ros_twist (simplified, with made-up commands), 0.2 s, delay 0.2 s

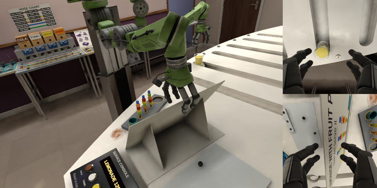R 663 -412 250, 4 8 -100, -91 41 0, 59, tips 19 -37 147, 18 38 147, -18 36 147, -18 -37 147. L 434 471 192, 0 0 -100, -39 -92 0, 97, tips 18 57 146, 18 -56 147, -18 -56 147, -18 56 147. Base. Camera 864 -848 595, -56 64 -52, 80 58 -14

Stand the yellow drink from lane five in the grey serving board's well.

right_twist: {linear: {x: -0.001, y: 0.001, z: 0.009}, angular: {x: 0.00, y: 0.00, z: 0.00}}
right_gripper: {position: 0.060}
right_thumb: {thumb_x: 0.000, thumb_y: 0.000, thumb_z: 0.000}
right_index: {index_x: 0.000, index_y: 0.000, index_z: 0.000}
right_middle: {middle_x: 0.000, middle_y: 0.000, middle_z: 0.000}
right_ring: {ring_x: 0.000, ring_y: 0.000, ring_z: 0.000}
left_twist: {linear: {x: -0.017, y: 0.036, z: -0.053}, angular: {x: 0.00, y: 0.01, z: -0.15}}
left_gripper: {position: 0.100}
left_thumb: {thumb_x: 0.000, thumb_y: 0.000, thumb_z: 0.000}
left_index: {index_x: 0.000, index_y: 0.000, index_z: 0.000}
left_middle: {middle_x: 0.000, middle_y: 0.000, middle_z: 0.000}
left_ring: {ring_x: 0.000, ring_y: 0.000, ring_z: 0.000}
cmd_vel: {linear: {x: 0.000, y: 0.000}, angular: {z: 0.00}}
